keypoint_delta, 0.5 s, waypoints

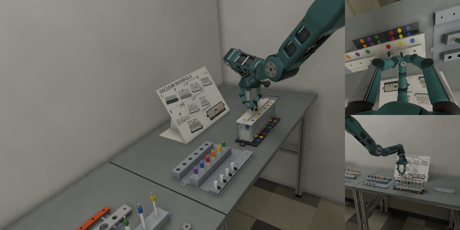R 285 511 1117, -1 100 -1, -99 -1 -11, 6, tips 0 -9 152, 10 6 152, -10 6 151. Base. Camera 674, -6 41 91, 99 15 0

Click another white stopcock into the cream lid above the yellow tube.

R504511502490500496501499498t500511494i485491490m516491490 B500500500
